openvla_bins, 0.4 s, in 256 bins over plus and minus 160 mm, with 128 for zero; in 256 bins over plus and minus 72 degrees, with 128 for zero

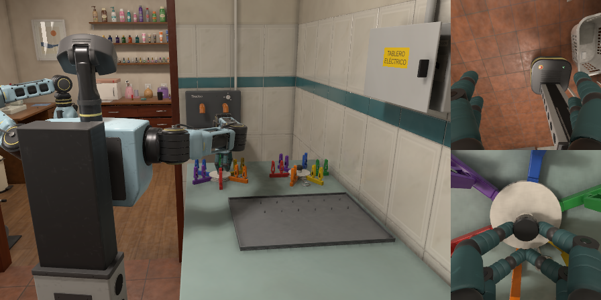R -6 86 1605, 1 96 28, 31 -27 91, 22, tips 19 -19 130, 19 19 130, -19 5 126, -19 -5 125. L -633 -46 1435, 1 96 28, 100 2 -10, 112, tips 19 66 131, 19 -66 131, -19 -66 131, -19 66 131. Base. Camera 582, -1 -96 -28

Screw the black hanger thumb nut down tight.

119 130 121 129 208 151 17 128 128 128 128 128 128 128 128 128 128 128 128 128 128 128 128 128 128 255 128 128 128 128 128 128 128 128 128 128 128 128 128 128 128
